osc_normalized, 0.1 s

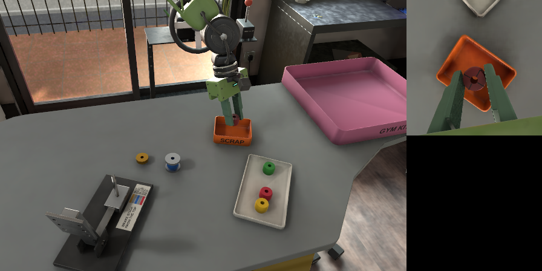R 1079 281 53, 34 -11 -93, -31 -95 0, 29. Base. Camera 1290 -365 613, -32 67 -67, 88 47 5

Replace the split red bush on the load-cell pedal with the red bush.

[0.000, 0.000, 0.000, 0.000, 0.000, 0.000, 1.00, 0.000, 0.000, 0.000]
